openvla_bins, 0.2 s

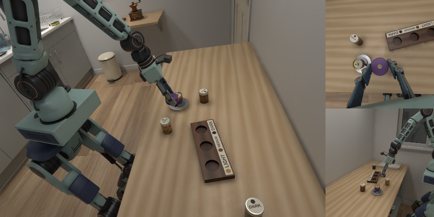R 35 -51 856, 51 65 56, 7 62 -79, 54. Base. Camera 630, -20 -77 -61

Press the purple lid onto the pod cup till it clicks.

134 105 156 130 132 131 79 128 128 128
